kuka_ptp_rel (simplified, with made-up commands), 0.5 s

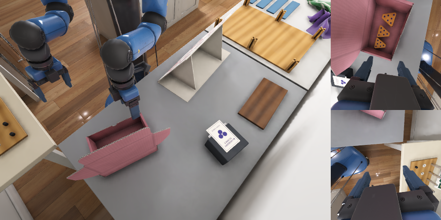R joints -16 2 118 -10 -111 -47, 448 -147 191, 18 -13 -98, 83 -52 22, 94. L joints -11 10 109 -2 -111 -41, 500 147 197, 14 0 -99, -77 -63 -11, 72. Torso joints 802. Base. Camera 788 299 748, -46 -4 -89, -9 100 0

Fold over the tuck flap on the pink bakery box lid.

R: PTP_REL {A1 -0.54, A2 0.24, A3 -0.24, A4 -0.26, A5 -0.14, A6 0.39}
L: PTP_REL {A1 0.54, A2 -0.04, A3 -0.05, A4 0.28, A5 0.11, A6 -0.40}
SET_base({forward 36.6, left -125.8, turn_left 14.43})
